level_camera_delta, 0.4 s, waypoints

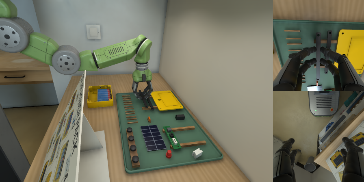R -382 275 81, 0 100 0, 63 0 78, 126, tips 18 -74 147, 18 74 147, -18 74 147, -18 -74 147. L 48 390 655, 8 100 2, 98 -8 18, 7, tips 19 10 147, 18 -12 146, -18 -12 146, -18 11 146. Base. Camera 1237, 2 49 87, 100 -5 0

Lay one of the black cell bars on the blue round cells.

R500500500500500500500 L441468517499499501493t500491496i500514494m500513495r500488495 B500500500
